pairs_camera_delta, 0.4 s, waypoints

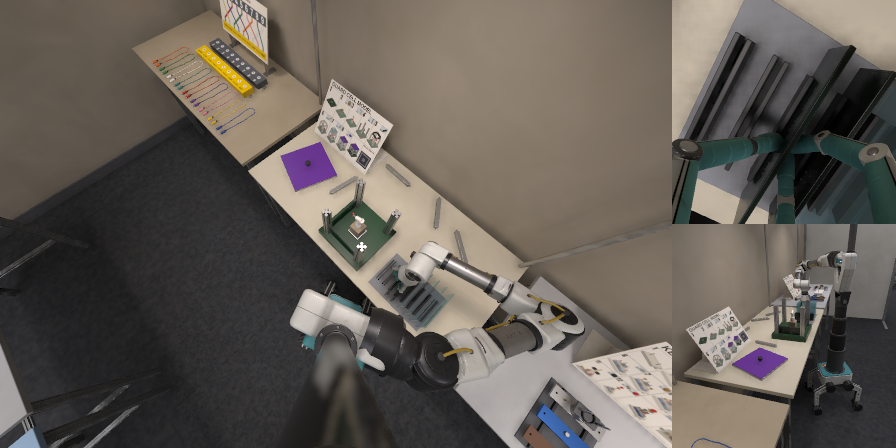R 284 255 1078, 1 37 93, 69 67 -27, 1, tips 0 -8 200, 4 5 199, -5 5 198. Base. Head 24 69. Camera 1995, 0 -36 -93

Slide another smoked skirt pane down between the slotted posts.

position x=+1 y=-10 z=-24 grip=+6 thumb thumb_x=+0 thumb_y=+16 thumb_z=-6 index index_x=-15 index_y=-12 index_z=-8 middle middle_x=+12 middle_y=-10 middle_z=-6 | base forward=+0 left=+0 turn_left=+0.0
